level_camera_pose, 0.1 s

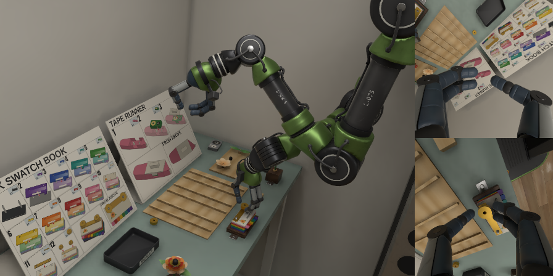R 195 793 1095, 1 100 -1, 64 -1 -77, 31, tips 0 -25 145, 12 23 146, -12 23 146. L -18 450 1020, -39 91 16, -89 -32 -33, 20, tips 0 19 129, 12 -18 131, -12 -18 131. Base. Camera 1675, 4 46 89, 100 -9 0
R549698524501600499564499423031t500500500i500500500m500500500 L496613505461591516411468467020t500500500i500500500m500500500 B500500500

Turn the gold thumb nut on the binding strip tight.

R549698524501600500596499474031t500501500m500499500
